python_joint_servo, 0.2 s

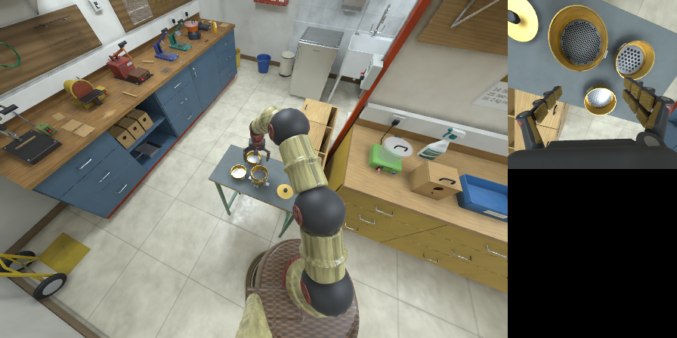R joints -17 45 21 72 0 43 17, 690 201 130, -2 0 -100, 1 100 0, 123. Torso joints 408. Camera 51 197 1025, 54 2 -84, 4 -100 0
arm.servo_j([-0.292, 0.779, 0.375, 1.252, 0.008, 0.748, 0.291])
arm.gripper.move(0.123)
torso.move(0.408)

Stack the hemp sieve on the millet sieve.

arm.servo_j([-0.290, 0.920, 0.317, 1.093, 0.003, 0.809, 0.292])
